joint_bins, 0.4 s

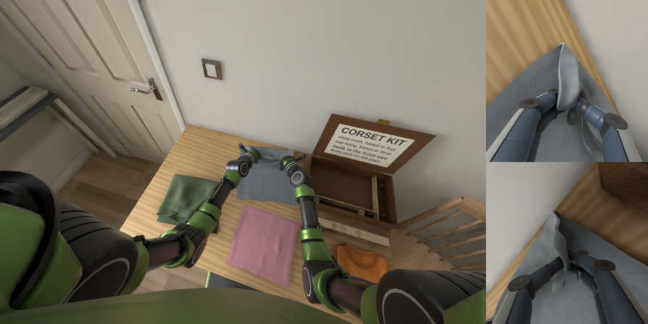R joints -6 1 87 45 -25 107, 639 -137 844, 59 -2 -81, -62 -65 -43, 0, tips 0 -11 145, 12 4 147, -12 4 147. L joints -18 7 78 33 -18 120, 659 34 842, 59 -2 -80, 58 -69 44, 0, tips 0 12 144, 12 0 145, -12 -3 147. Torso joints 677. Base. Head 8 58. Camera 102 9 1669, 52 7 -85, 14 -99 0

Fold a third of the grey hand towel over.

129 126 130 131 127 127 0 128 105 137 128 152 136 128 152 136 129 126 132 129 125 127 0 128 150 136 128 105 135 128 102 135 128 128 128 128 128 128
